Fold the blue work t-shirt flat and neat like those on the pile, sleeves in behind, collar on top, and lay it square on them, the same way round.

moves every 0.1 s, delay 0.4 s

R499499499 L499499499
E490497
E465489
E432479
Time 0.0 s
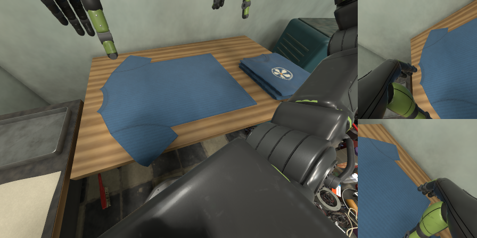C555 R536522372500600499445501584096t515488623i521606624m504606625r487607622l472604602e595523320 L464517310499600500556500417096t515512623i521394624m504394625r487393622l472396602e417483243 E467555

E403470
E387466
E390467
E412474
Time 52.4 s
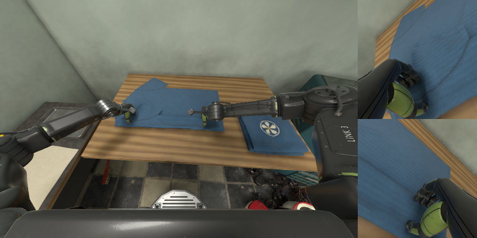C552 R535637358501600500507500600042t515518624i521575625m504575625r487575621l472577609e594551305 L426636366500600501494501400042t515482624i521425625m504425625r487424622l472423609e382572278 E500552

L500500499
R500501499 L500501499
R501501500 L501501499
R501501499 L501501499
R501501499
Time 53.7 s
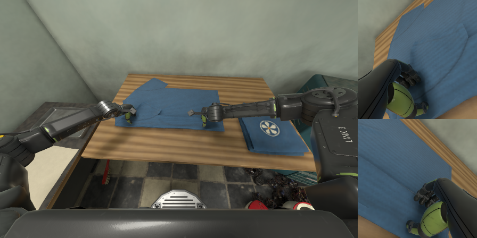C552 R535639358501600500507500600042t515518624i521575625m504575625r487575621l472577609e594552305 L426638366500600501494501400042t515482624i521425625m504425625r487424622l472423609e382573278 E500552

R500501491 L500500491
R500501490 L499501490i500501500
R500501489500500501500 L500500489
R500501488 L500500488
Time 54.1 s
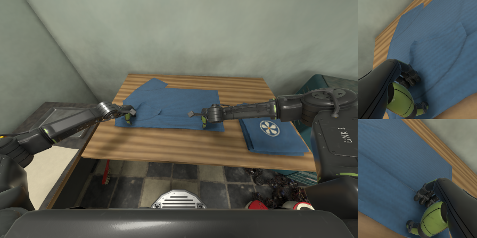C552 R535640357501600500507500600042t515518624i521575625m504575625r487575621l472577609e594552304 L426638364500600501494501400042t515482624i521424625m504425625r487424622l472423609e381573277 E500552

R500501487 L500501487
R499501487 L499500486m500500501
R499501486 L499500485
R500501485 L499501485
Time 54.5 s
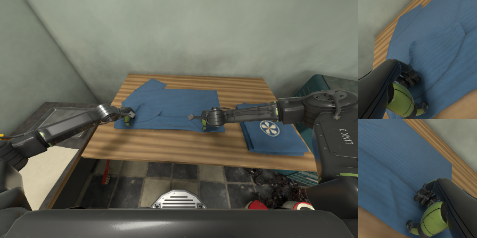C552 R535640353500600500507500600042t515519624i521575625m504575625r487575621l472577609e595553304 L425638361500600501494501400041t515481624i521424625m504425625r487424622l472423609e380572275 E500552

R500501484i500499500 L500501484i500502500
R500501484 L499501483m500501500
R500502483t500499501 L499501483t500502500
R500502483 L499501484
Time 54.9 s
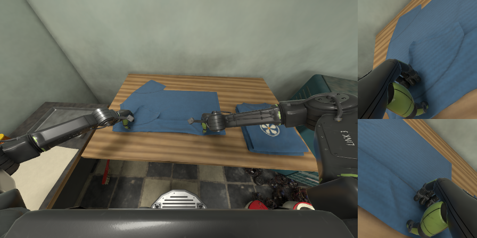C552 R534641348500600500507500600042t515519624i521576625m504575625r487575621l472577609e597554303 L425638355500600501494501400041t515481624i521424625m504424626r487424622l472423609e377572272 E500552

R499501484 L500501484
R500502484 L500501484
R500502484t501497500 L499501485
R500502484 L499501485i499500500
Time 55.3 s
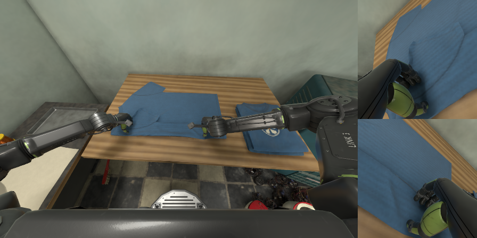C552 R534641342500600501507499600041t515520624i521575625m504575625r487575621l472577609e598556301 L424639349500600501494501400041t515481624i521426625m504425626r487424622l472423609e375570268 E500552

R500502485 L500501485t500501501m500501499
R500502486t500497500 L500501486
R500502487 L499501487
R500502488 L500501488t500502500i501500500
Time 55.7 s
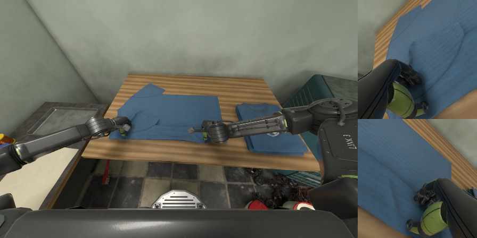C552 R534640336500600501507499600041t515520625i521575625m504575625r487575621l472577609e600557300 L424639343500600501494501400041t515481624i521426625m504425626r487424622l472423609e373569264 E500552

R500502488 L500501489
R501502489 L500501490
R501502491m500499500 L500501491
R501502492i500499501m500499501 L500500493
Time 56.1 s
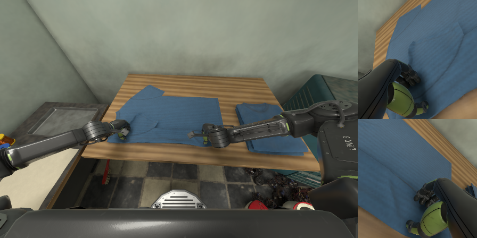C552 R533640331500600501507499600042t515518624i521575625m504575625r487575621l472577609e600558300 L424639338500600501494501400040t515481625i520425625m504425625r487424622l472423609e371568260 E500552

R501502494 L500500494m500500501
R501502496 Lt500503500
hold
Ri500499499m501499500
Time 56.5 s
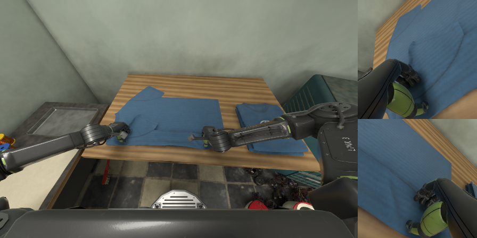C552 R533640328500600501507499600042t515518624i521575625m504575625r487575621l472577609e601559299 L424639335500600501494501400041t515481625i521425625m504425625r487424622l472423609e370567258 E500552

Rt499499500
Ri500499499
Lt500501500
R501500498m500499500 L500499499m500499500
R501493498 L500492500499500500500
R501485500m499499499 L500484501
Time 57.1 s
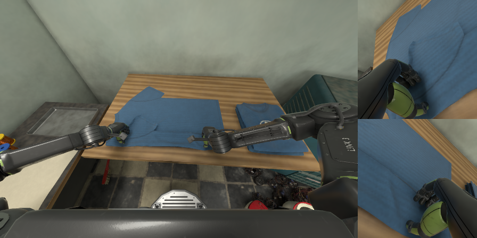C552 R533640327500600501507499600042t515518624i521575625m505575626r487575621l472577609e601560299 L424639334500600501494501400042t515482624i521425625m504425626r487424622l472423609e370566257 E500552

R501478502500499499500t500500501m499500499 L501477502t500499500
R500475502t500501500i500501500e503482501 L500475504
R500475505499498500500m500501500e503481500 L500476506499499500500m500501500
R502477508499497500500e506482497 L500478508499498500500
R503477511500496500500e506483496 L500478513500497500500
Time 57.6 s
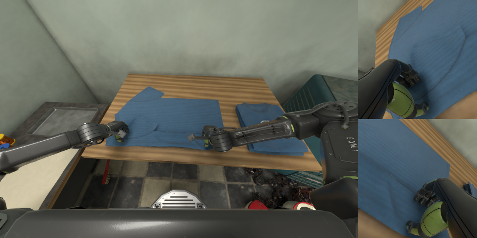C552 R533636327500600500507500600042t515517624i521574625m504574625r487575621l472577609e602558298 L423635334500600500494500400043t515483624i521425625m504424626r487424622l472423609e369565257 E500552

R505477516501496500500 L499479518501496500500
R506478521500496500500 L499480521500495500500
R507478525500496500500 L499480526500495500500
R509481529500495500500 L499483530500495500500
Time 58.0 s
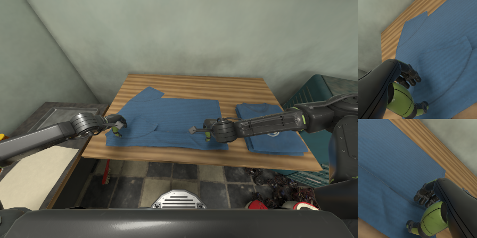C552 R534627330501600499503501600041t515518624i521575625m504575625r487575621l472577609e604551298 L423625337500600499496499400042t515482624i521425625m504425626r487424622l472423609e369562258 E500552

R510484532500495500500e504488496 L499486533500495501500
R511487534500496501500e500489499 L498488535500496501500
R510490533500496501500e498492501 L498491535501496500500
R510493531501497500500e496496503 L498494532501496500500
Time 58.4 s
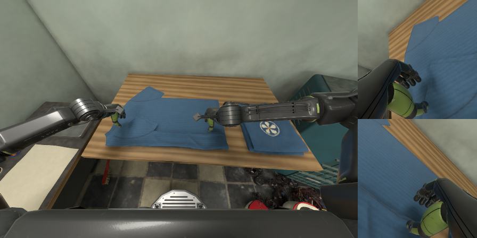C552 R536617339501600499497501600041t515518624i521575625m504575625r487575621l472577609e606544296 L422617347501600499503499400042t515482624i521425625m504425626r487424622l472423609e371562264 E500552

R509495528501497500500e495498504 L499496528
R507496523 L499496524501498501500
R506498517500498500500 L500498518
R503499509 L500499509500499500500
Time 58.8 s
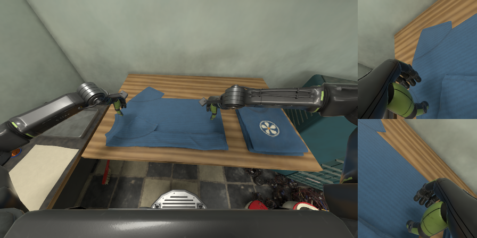C552 R540613354500600499490501600041t515518624i521575625m504575625r487575621l472577609e607540295 L421613362501600499509499400042t515482624i521425625m504425626r487424622l472423609e376564274 E500552

R501499502501500500500
hold
hold
hold
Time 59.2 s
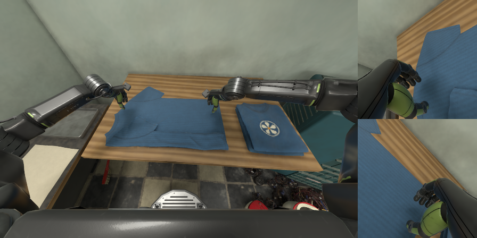C552 R543612363500600499487501599041t515518624i521575625m504575625r487575621l472577609e605539296 L421612372500600499512499401042t515482624i521425625m504425626r487424622l472423609e382566282 E500552

hold
B505502496
B515506486
B528512474
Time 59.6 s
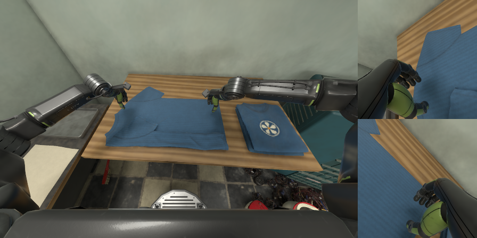C552 R543612364500600500487500599041t515518624i521575625m504575625r487575621l472577609e605539296 L421612372500600499512499401042t515482624i521425625m504425626r487424622l472423609e382566282 E500552

L500502503500500500500 B538516465
B544518460
B545518459
R501499499 B541517463
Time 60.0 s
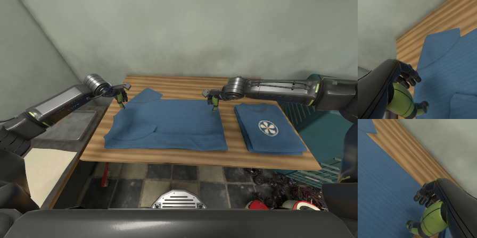C551 R543612365500600500487500599041t515518624i521575625m504575625r487575621l472577609e604539298 L420611373500600500512500401042t515482624i521425625m504425626r487424622l472423609e382566282 E500552

B532513471
B520508482
L502495495
L501496496
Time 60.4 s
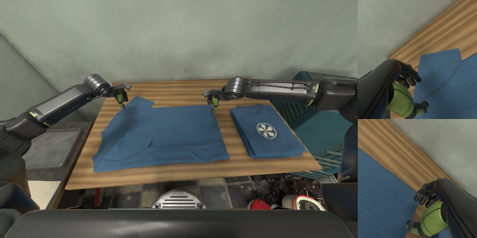C552 R543613364501600499487501599041t515518624i521575625m504575625r487575621l472577609e606539295 L421613372500600499512499401042t515482624i521425625m504425626r487424622l472423609e383566278 E500552

hold
hold
hold
hold
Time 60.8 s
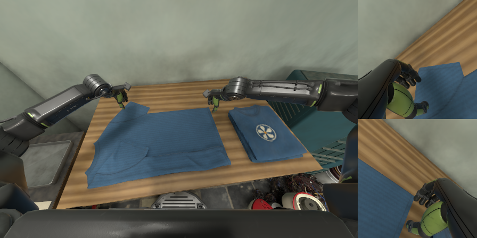C552 R543612362500600500487501599041t515518624i521575625m504575625r487575621l472577609e606539294 L421612371500600499512499401042t515482624i521425625m504425626r487424622l472423609e382565280 E500552

hold
hold
hold
hold
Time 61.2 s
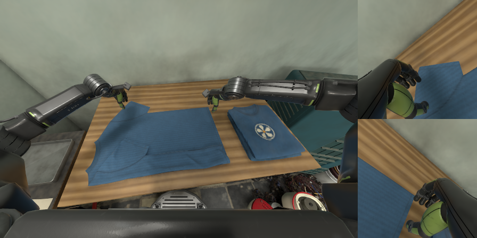C552 R543612364500600500487500599041t515518624i521575625m504575625r487575621l472577609e605539296 L421612372500600499512499401042t515482624i521425625m504425626r487424622l472423609e382566282 E500552

R500502504 L500501505
R499505509 L499503511
R498507512 L498505516
R498508514 L497507518
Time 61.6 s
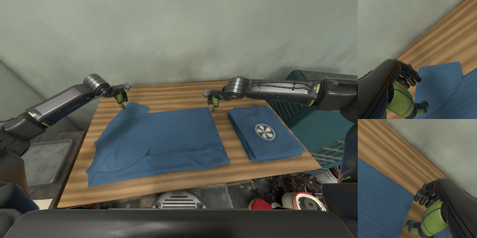C552 R543612364500600500487500599041t515518624i521575625m504575625r487575621l472577609e605539296 L421612372500600500512500401042t515482624i521425625m504425626r487424622l472423609e382566282 E500552

R498511515 L497509519
R498513516 L498511521
R498515517 L497514521
R498517516 L497516520
